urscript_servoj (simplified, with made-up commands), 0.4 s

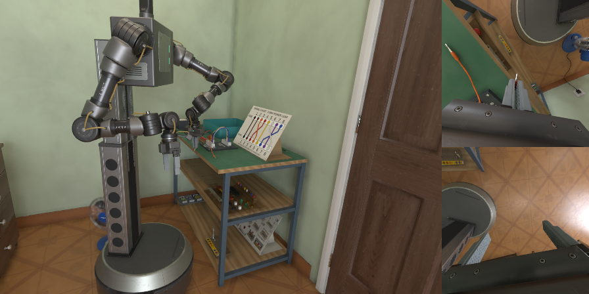R joints -29 9 -3 133 -34 -100 6, 224 -275 859, 11 -19 -98, 56 -80 22, 110. L joints 68 12 -137 121 -65 -43 -87, 255 213 827, 4 15 -99, -94 33 1, 5. Torso joints 888. Base. Camera 459 -1265 1265, -3 96 -28, 100 5 5
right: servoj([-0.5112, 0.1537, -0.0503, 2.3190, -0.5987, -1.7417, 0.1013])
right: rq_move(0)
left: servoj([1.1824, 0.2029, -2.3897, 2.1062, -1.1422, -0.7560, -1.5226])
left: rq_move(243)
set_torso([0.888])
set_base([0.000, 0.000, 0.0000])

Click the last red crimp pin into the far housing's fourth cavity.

right: servoj([-0.5120, 0.1539, -0.0496, 2.3191, -0.5992, -1.7408, 0.1016])
left: servoj([1.2627, 0.8449, -2.2307, 2.2708, -0.5739, -0.5923, -2.1512])
left: rq_move(254)
set_base([0.000, 0.000, -0.0002])
